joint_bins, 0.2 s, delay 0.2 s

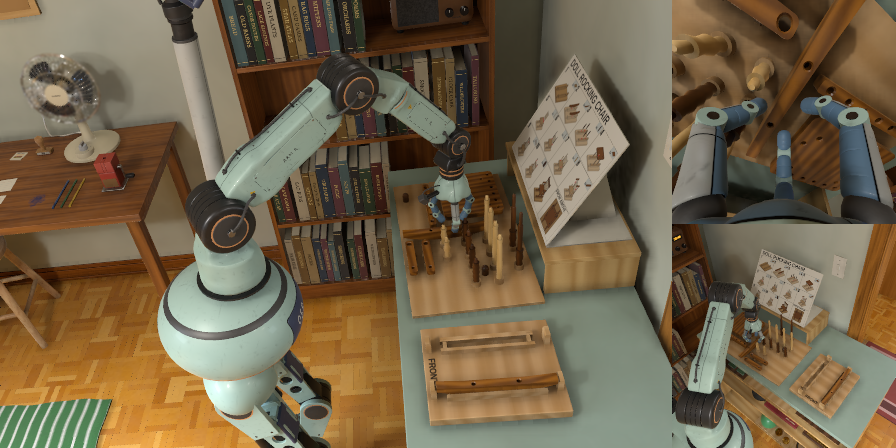R joints -29 51 86 -3 40 -61, 494 285 59, -1 0 -100, -4 100 0, 45, tips 0 -30 147, 27 15 146, -26 15 147. Torso joints 320. Base. Camera 379 -1042 1165, -11 77 -63, 99 2 -15

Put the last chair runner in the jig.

128 130 128 128 126 128 81 128 128 128 128 128 128 128 128 128 128 128 128 128
